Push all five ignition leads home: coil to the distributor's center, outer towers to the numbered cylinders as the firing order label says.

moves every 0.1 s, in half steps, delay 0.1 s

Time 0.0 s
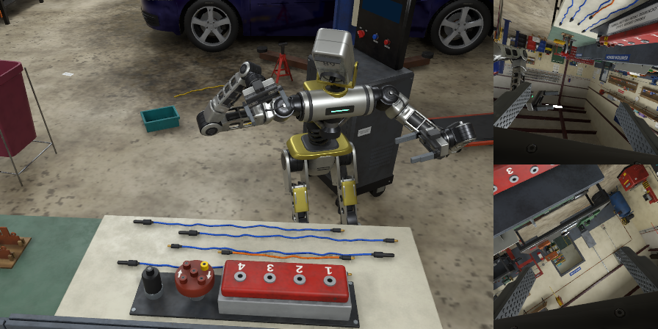C536 R519670555530528409592466520110e462712618 L632709561403520484516499401110e697745624

hold
R500494500e500494500 L500494500
R500480500e500480500 L500480500e500480500
R500464500e501464502 L500464500e500464500
R500456500e499454503 L500456500e500456500
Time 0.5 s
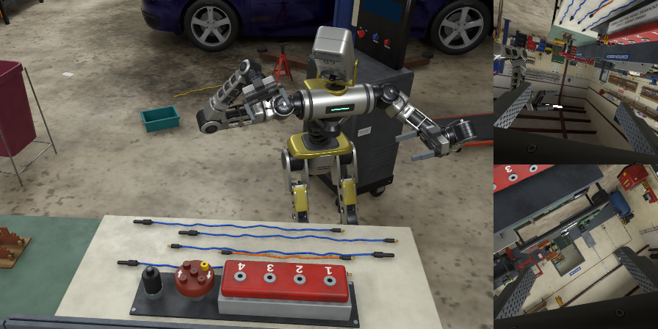C536 R519667555530528409592466520110e462710618 L632706561403520484516499401110e697743624

R500456500e501458497 L500458500e500458500
R500468500e502470495 L500468500e501466502
R500484500e500486496 L500484500e501480502
Le500494500
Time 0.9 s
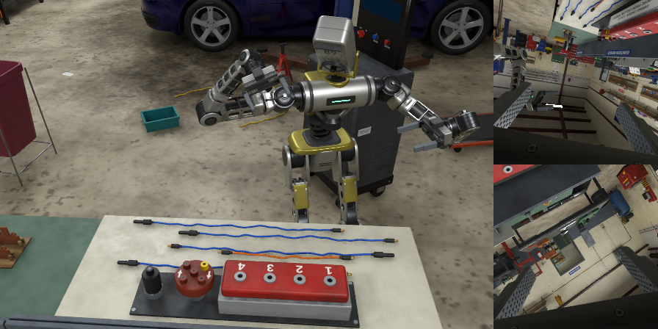C536 R519659555530528409592466520110e462701618 L632698561403520484516499401110e697734624

hold
hold
hold
hold
B500500497
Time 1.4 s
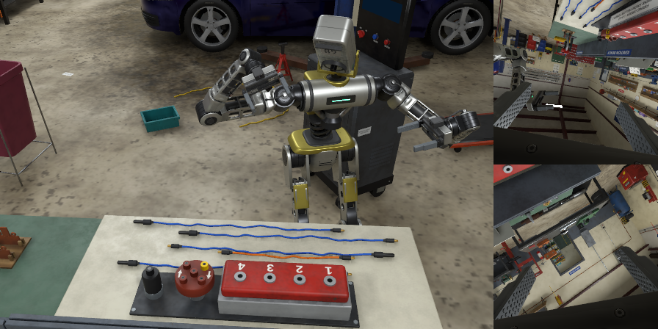C536 R519659555530528409592466520110e462701618 L632698561403520484516499401110e698733624

B500500490
B500500481
B500500473
B500500465
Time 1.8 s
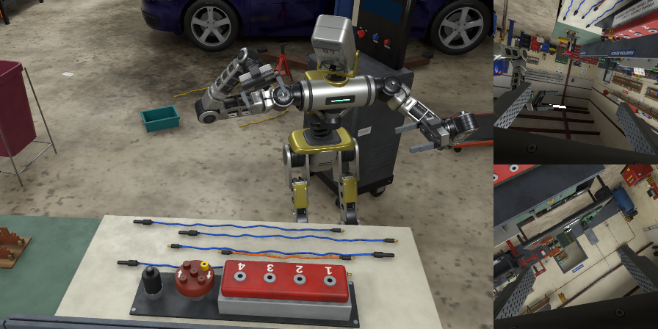C536 R515659557526528408593466516110e461701622 L628698560403520488512499401110e696733621

R498500501 B500500457
L497500499 B500500450
B500500444
B500500438
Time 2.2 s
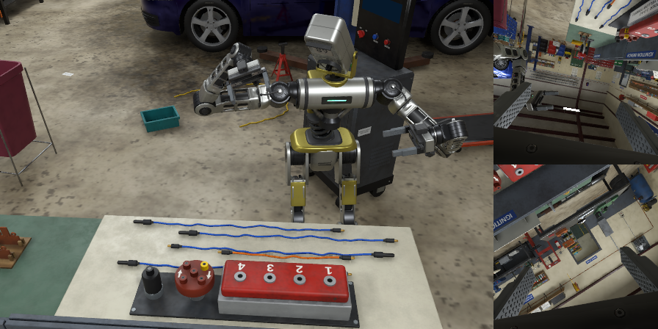C536 R501659568513528405594466503110e457701638 L613698555402520502498499400110e690734607

B500500432
B500500428
R499500503 B500500425
B500500422
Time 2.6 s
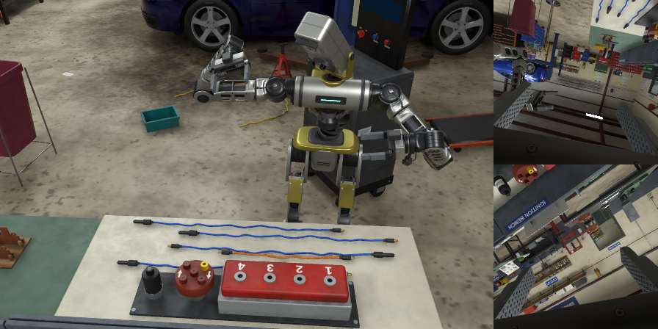C536 R483659588493528404593466483110e454701665 L589698551405520522477500403110e676733586

B500500420
B500500419
B500500419
B500500420
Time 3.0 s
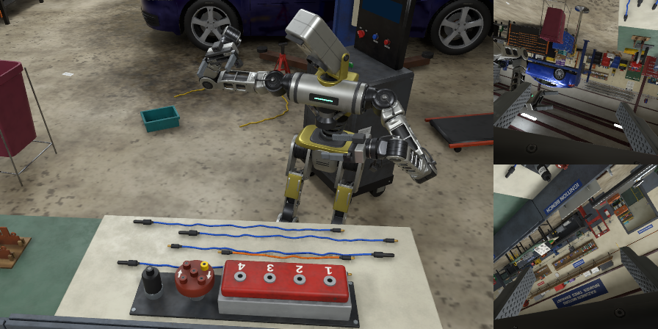C536 R468659616470528409586466461110e459702696 L562698554413520545454500411110e655733567

B500500422
B500500424
B500500428
B500500432
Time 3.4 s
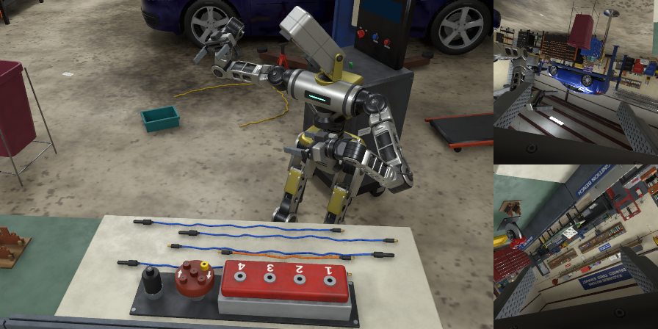C536 R460659646449528419574466442110e471702726 L537698562426520565434500425110e630733553

B500500437
R499500498 B500500443
B500500450
B500500456
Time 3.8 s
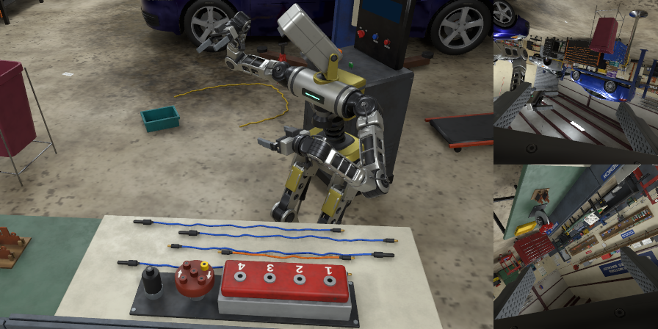C536 R459659669435528430562466429110e485702747 L519698573440520577421499438110e608733546

B500500463
L502500499 B500500472
R501500497 B500500480
B500500488
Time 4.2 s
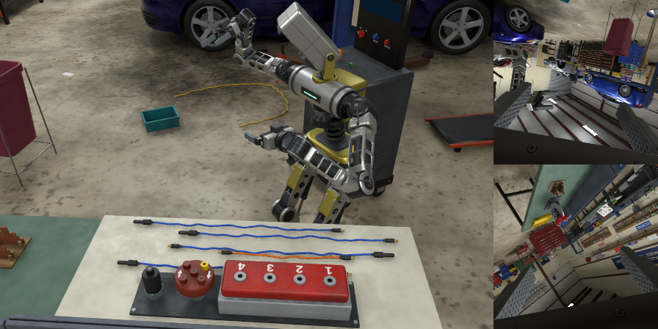C536 R460659682428528437554466423110e496701758 L510698581448520583415499447110e594734544

B501500496
R499500498 B508500500
L501500497 B519500501
B531500500
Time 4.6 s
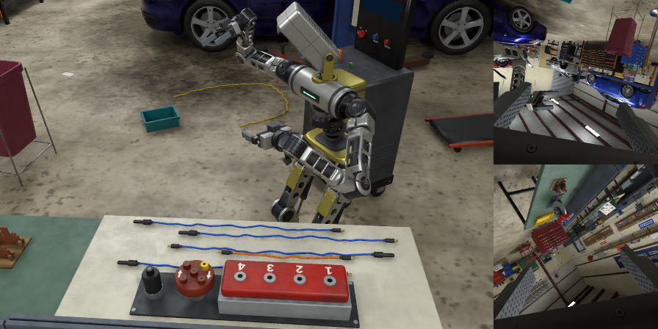C536 R459658683427528438553466422110e497701760 L508698581449520584415499448110e591734544

B541500500
B549500500
B556500501
B561500501
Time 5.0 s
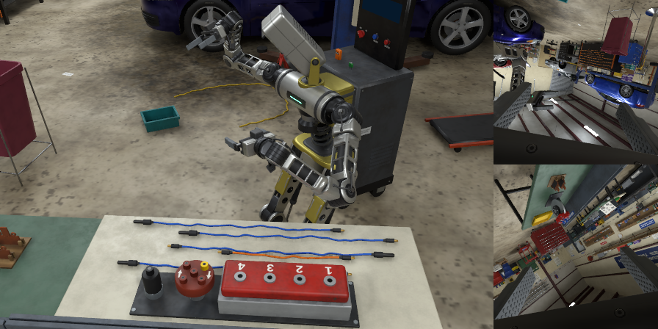C536 R443659672427528438553466422110e483701751 L492698570449520584415499448110e577733534

B564500500
B564500500
B562500500
B558500501
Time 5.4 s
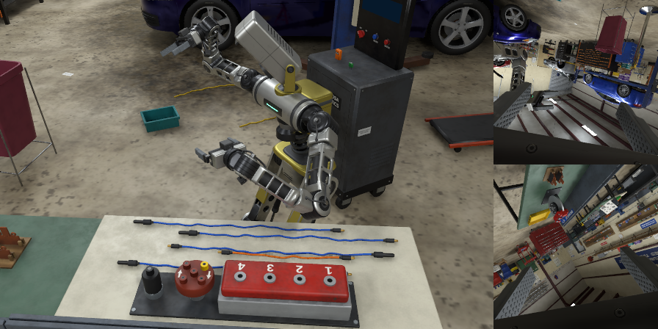C536 R419659656427529438553466422110e459701735 L468698554449520583415500448110e554733519

B552500501
B544500500
B535500500
B524500500
